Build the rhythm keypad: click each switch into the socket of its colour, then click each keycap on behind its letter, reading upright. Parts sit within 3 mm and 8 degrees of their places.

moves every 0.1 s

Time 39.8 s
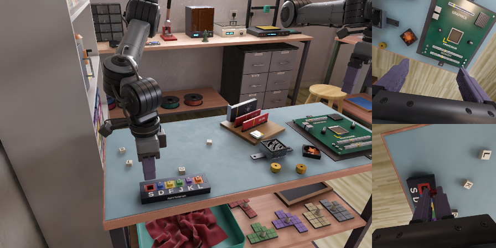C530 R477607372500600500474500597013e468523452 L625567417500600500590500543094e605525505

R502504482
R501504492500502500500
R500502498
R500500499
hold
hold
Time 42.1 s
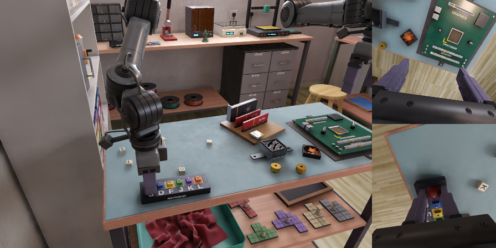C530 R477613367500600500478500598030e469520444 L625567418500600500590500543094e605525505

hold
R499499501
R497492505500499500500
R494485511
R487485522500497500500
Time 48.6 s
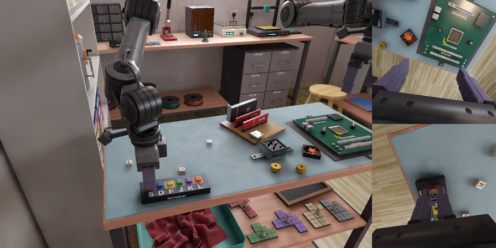C530 R477610367500600500479500598017e469520445 L625567418500600500590500543094e605525505

hold
R499501500500500500500
hold
hold
R500494502
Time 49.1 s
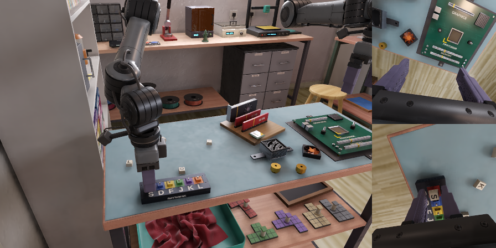C530 R477610366500600500479500598030e469520445 L625567418500600500590500543094e605525505

R498484505500501500500
R491482515500503500500
R481488530500505500500
R474499540501507500500
R471510542501507500500e494511540
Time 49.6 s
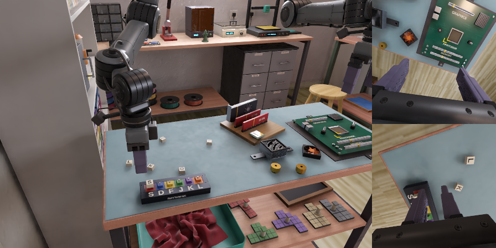C530 R470604378500600500486500599030e467526459 L625567418500600500590500543094e605525505

R474517539500507500500
R478520535500506500500
R482517527500505500500
R487512518500504500500
R493508510
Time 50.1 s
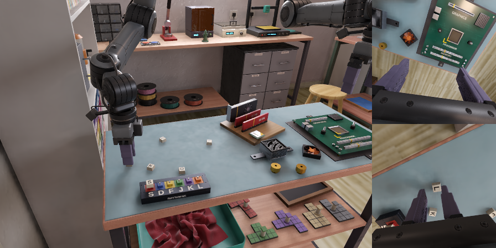C530 R458613395500600500497500600030e462528475 L625567418500600500590500543094e605525505

R497504504
hold
hold
hold
R501507499
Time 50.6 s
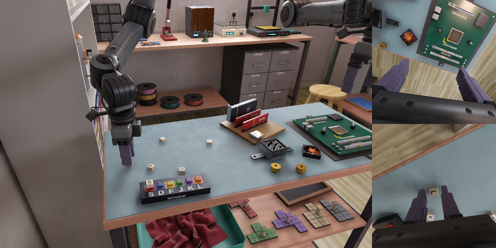C530 R458614396500600500497500600030e461528475 L625567418500600500590500543094e605525505

R501512499
R500509500
hold
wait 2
R500500500500500500470
hold
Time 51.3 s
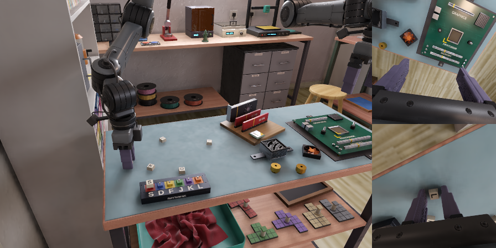C530 R458617396500600500497500600030e460527474 L625567418500600500590500543094e605525505

hold
hold
hold
hold
R503495499
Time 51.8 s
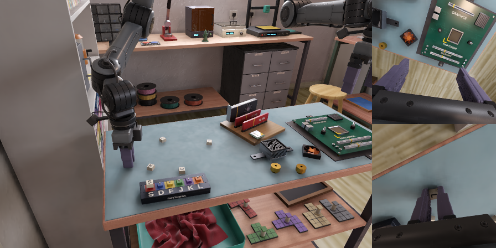C530 R458617396500600500497500600017e460527474 L625567418500600500590500543094e605525505

R509486497
R520481491500498500500
R533480485500496500500
R542482481500495500500
R545487480501495500500
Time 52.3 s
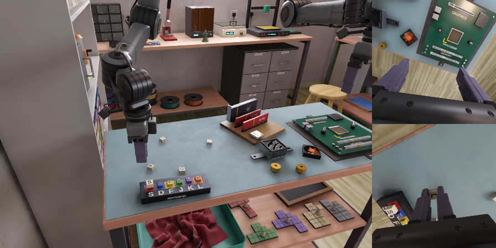C530 R469609391500600500493500600017e467529471 L625567418500600500590500543094e605525505

R545491479501495499500
R546494479500495499500
R546497479499495500500
R546500479500495500500
R541502481500496500500
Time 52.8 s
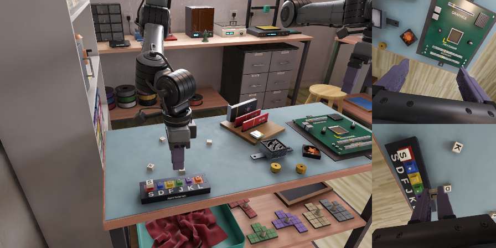C530 R497605378500600501482499598017e476527458 L625567418500600500590500543094e605525505

R533504485500497500500
R521504491500498500500
R511502495
R504501498
R501501500
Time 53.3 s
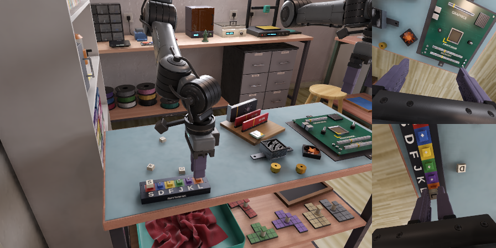C530 R508607373500600500479500598017e480524451 L625567418500600500590500543094e605525505

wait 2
R500500500
hold
R500502500500499500500
R500505500
R499507500
R499508500
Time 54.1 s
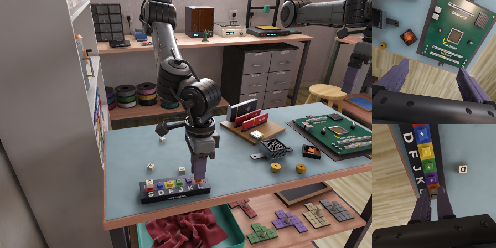C530 R508608373500600501478499598017e480524450 L625567418500600500590500543094e605525505

R500509500
R500509500
R500509500
hold
hold
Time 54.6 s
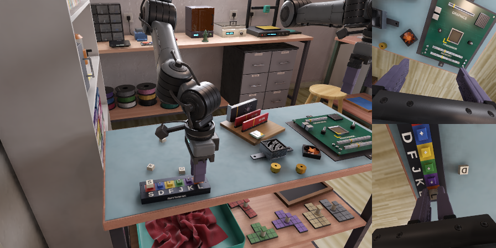C530 R508610373500600501478499598017e480523449 L625567418500600500590500543094e605525505

R500509501
hold
R500507500
R500503500
R500501500
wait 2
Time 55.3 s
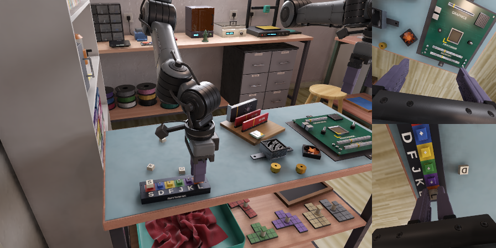C530 R508610373500600501478499598017e480524449 L625567418500600500590500543094e605525505

hold
R500501500499500500513
hold
hold
hold
hold
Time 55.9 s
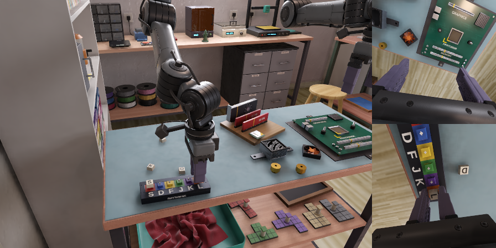C530 R508610373500600500478500598028e479524450 L625567418500600500590500543094e605525505

hold
R501494501
R502485504500501499500
R504481515501503499500
R506483530501505500500
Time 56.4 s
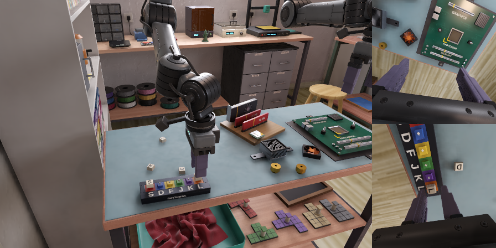C530 R508605376501600500480500598030e480526454 L625567417500600500590500543094e605525505

R509489541500507500500
R511498545500508500500
R511505545500508501500
R511509544501508501500
R511512544501508500500
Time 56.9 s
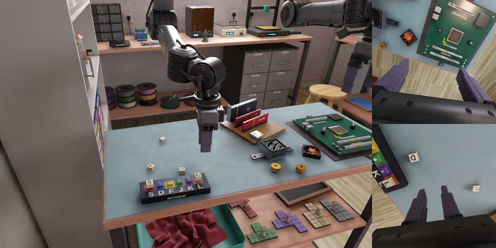C530 R513603397500600500493500600030e480532477 L625567418500600500590500543094e605525505

R511514544500507499500
R509515541500507499500e485499530
R508515536500507500500e486498523
R508513528500505500500
R504511519500503500500
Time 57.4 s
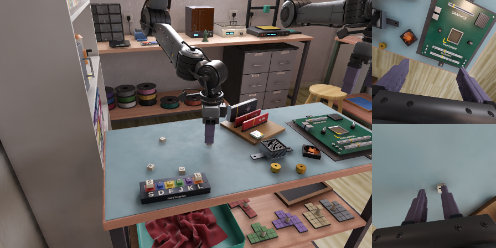C530 R519612421500600500508500600030e472531491 L625567418500600500590500543094e605525505

R502507511500502500500
R501503504
hold
hold
R500500500
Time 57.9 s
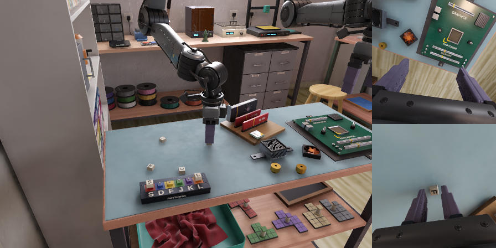C530 R520613423500600500510500600030e470531492 L625567418500600500590500543094e605525505

R500504500
R500511500
R499512499
R500506499
hold
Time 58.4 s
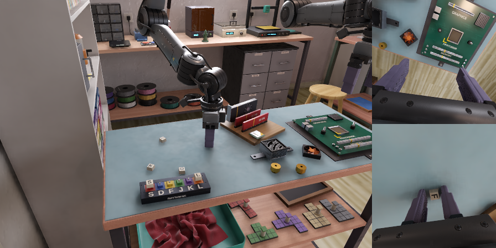C530 R520617423500600500510500600030e470531490 L625567418500600500590500543094e605525505

hold
hold
R500500500500500500470
hold
hold
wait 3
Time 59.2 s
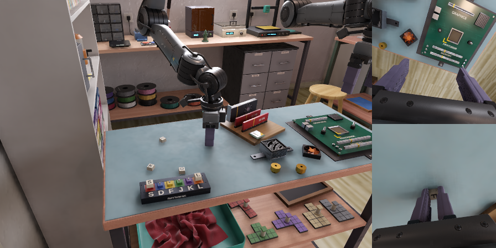C530 R520617423500600500510500600017e470531490 L625567418500600500590500543094e605525505

R498495498
R496486494500499500500
R492481485500497500500
R485481471500495500500
R479484462500494500500
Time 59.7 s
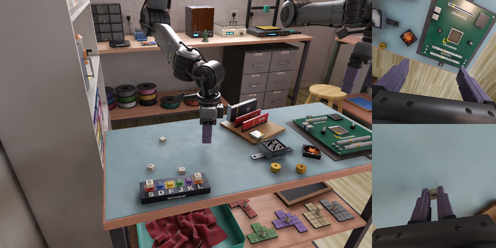C530 R517611418500600500506500600017e473531490 L625567418500600500590500543094e605525505

R477488459500493500500
R477492459500493500500
R477495459500493501500
R477497458500493501500
R476498458500493500500
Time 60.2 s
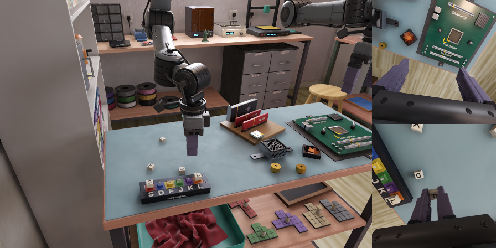C530 R503606393500600500492500600017e477531473 L625567418500600500590500543094e605525505

R476499458500494500500
R476501458500494500500
R479502462499494500500
R483502470499495500500
R489502481500497500500
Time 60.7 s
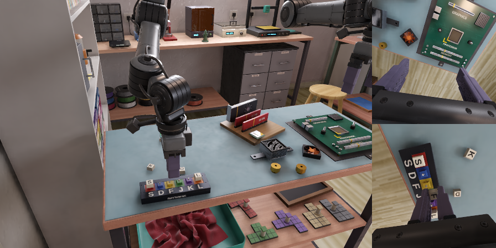C530 R491607372500600500480500598017e473524451 L625567418500600500590500543094e605525505

R495501490500498500500
R498500496
hold
hold
hold
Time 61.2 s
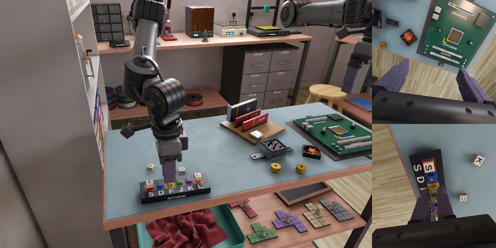C530 R489607369500600500478500598017e473523448 L625567418500600500590500543094e605525505

R500504500
R500508500
R500509500
R500508500
R500508500
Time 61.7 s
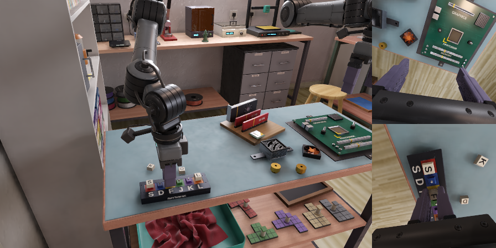C530 R489610369501600500478500598017e473522447 L625567418500600500590500543094e605525505

R500510501
R500507501
R500504501
hold
R500503500
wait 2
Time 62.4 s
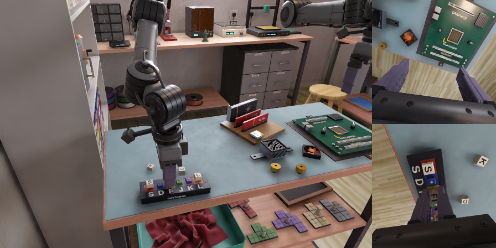C530 R489610369500600501478499598017e473522447 L625567418500600500590500543094e605525505

R500503500499500500513
hold
hold
hold
hold
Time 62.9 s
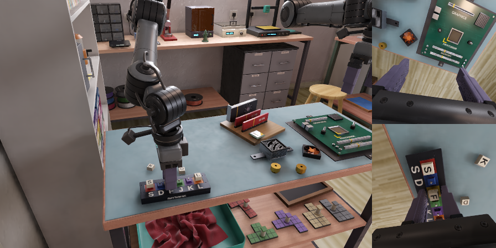C530 R490611369501600500478500598030e472522447 L625567418500600500590500543094e605525505

R499499500
R500493502500502500500
R500482504500504500500
R499475514500510500500
R496474531501519500500e516519544
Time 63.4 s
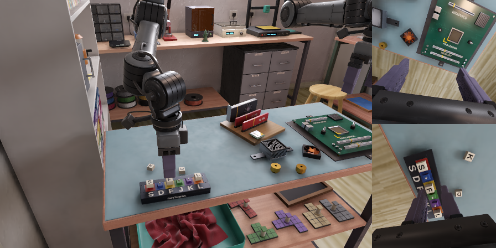C530 R489602374500600499490501600030e473525453 L625567417500600500590500543094e605525505

R493483546501524500500
R491495554501525500500
R490503555500526500500
R491510554500526500500
R491515553501526500500
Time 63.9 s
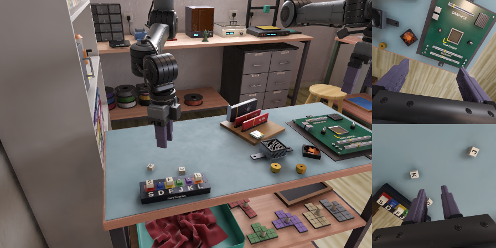C530 R485601400501600499534500594030e480532485 L625567418500600500590500543094e605525505

R491518551501525500500
R493519548500524500500
R494520543500522500500
R495518534500518500500
R496513523500512500500
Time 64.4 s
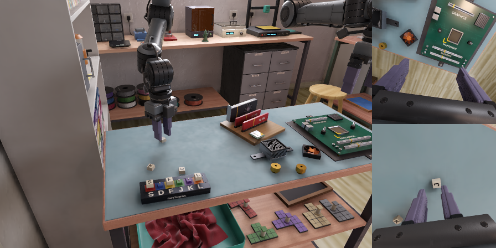C530 R480612426500600500572500569030e476528508 L625567418500600500590500543094e605525505

R498508512500507500500
R500504504
R500501501
hold
hold
R500507500
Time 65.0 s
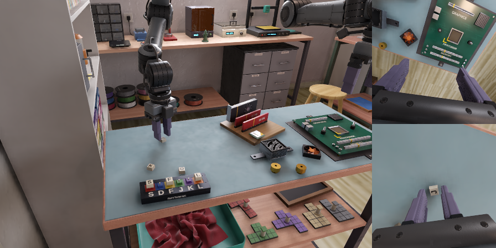C530 R480614428500600500575500566030e475527511 L625567418500600500590500543094e605525505

R500514500
R499510500
hold
hold
R501500500500500500470
hold
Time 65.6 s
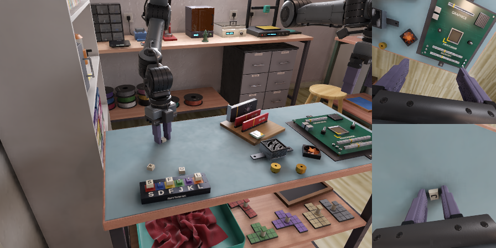C530 R480617428500600500575500567030e473528510 L625567418500600500590500543094e605525505

hold
hold
hold
hold
R500499499
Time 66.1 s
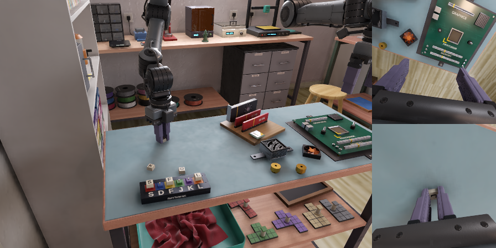C530 R480617428500600500575500567017e473528510 L625567418500600500590500543094e605525505

R501491495500505500500
R503483489500512500500
R507479476500526500500
R510479464500539500500
R512481458500544500500
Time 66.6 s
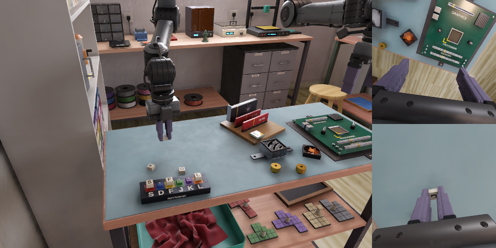C530 R483609418501600500594500534017e482530504 L625567418500600500590500543094e605525505

R512485458501545500500
R511489457501545501500
R512492456500545501500
R512495455499545500500
R512498455499545500500
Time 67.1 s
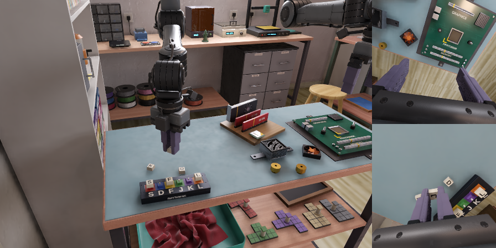C530 R490603393500600500586500449017e487532482 L625567418500600500590500543094e605525505

R512502455500545500500
R511505457500544500500
R509507465500537500500
R507507475500527501500
R505506486499516501500
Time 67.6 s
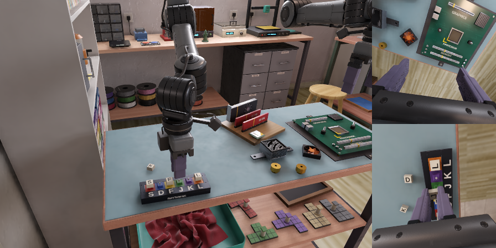C530 R495606372500600500526500403017e496527457 L625567418500600500590500543094e605525505

R502503493499508500500
hold
hold
R501500500
hold
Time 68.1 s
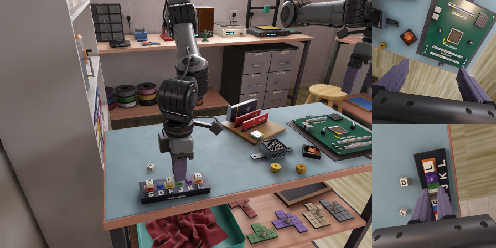C530 R496607371500600500522500402017e497526455 L625567418500600500590500543094e605525505

R500501500
R500504500
R501507500
R501508500
R500509500
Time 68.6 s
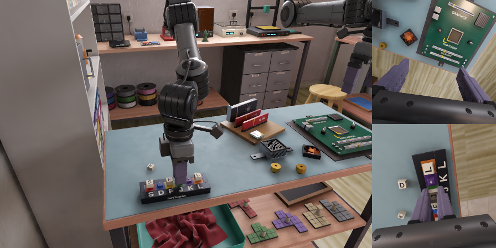C530 R496610371500600500522500402017e497525454 L625567418500600500590500543094e605525505

R500510500
R501509500
R500506500
R500503501
hold
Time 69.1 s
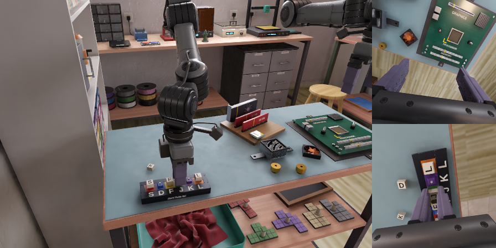C530 R496610371500600500522500402017e498525454 L625567418500600500590500543094e605525505

hold
R501503500500500500513
hold
hold
hold
hold
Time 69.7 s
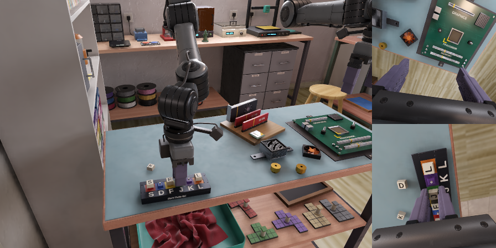C530 R496611371500600500522500402028e498525454 L625567418500600500590500543094e605525505

hold
R499498500
R499493501500496500500
R500488502500489500500
R500482506500475500500
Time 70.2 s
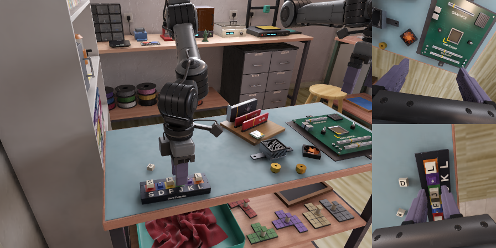C530 R496608371500600500529500404030e496526456 L625567418500600500590500543094e605525505

R501480511500463500500
R501490519500458500500
R501501523500457500500
R501511524500458500500
R501516521500459500500
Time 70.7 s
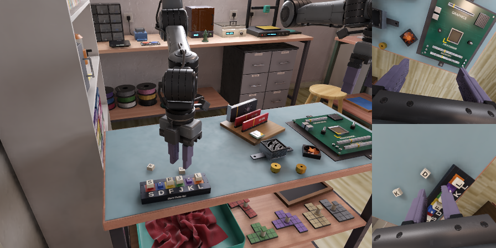C530 R497604380500600500584500446030e489530469 L625567418500600500590500543094e605525505

R501518517501461500500
R501518513501466500500
R500514509500475500500
R500509506500483499500
R500505503500492499500
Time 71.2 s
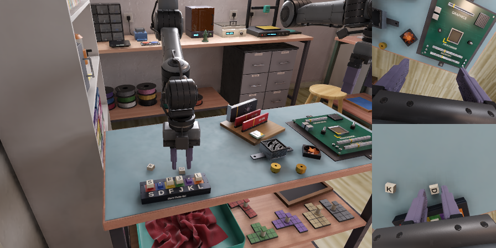C530 R497613388500600500600500508030e485531473 L625567418500600500590500543094e605525505

hold
R500500500500500500500
hold
R500501500
R501507499
R501513499
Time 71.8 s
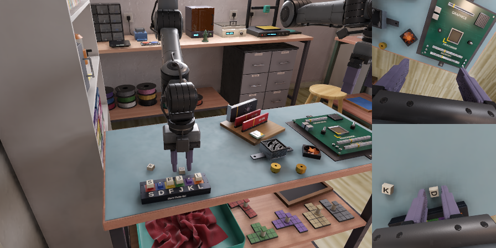C530 R497616388500600500600500510030e485531473 L625567418500600500590500543094e605525505

R500509499
hold
R500500500
hold
R500500500500500500470
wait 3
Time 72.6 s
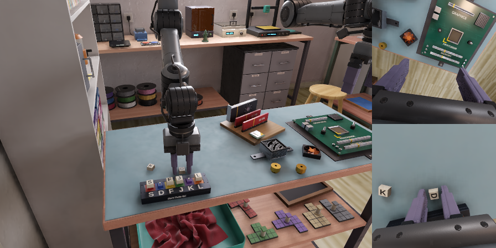C530 R497617388500600500600500510030e485531472 L625567418500600500590500543094e605525505

hold
hold
R500500500
R499495499500495500500
R498488496500488500500
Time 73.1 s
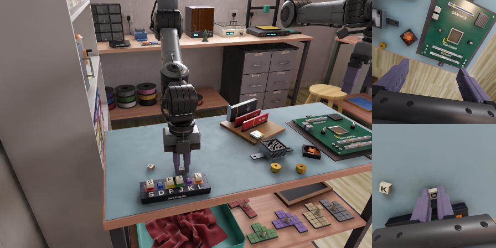C530 R497616387500600500599500513017e485531472 L625567418500600500590500543094e605525505

R495481493500475500500
R493477490500462500500
R491478487500457500500
R489480484500456500500
R487486481500456500500
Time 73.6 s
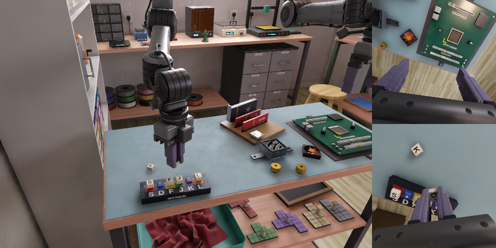C530 R492604380500600500562500579017e480530467 L625567418500600500590500543094e605525505

R486492478500456500500
R485500477500456500500
R486506479500457500500
R488508484500465500500
R491507488500474500500
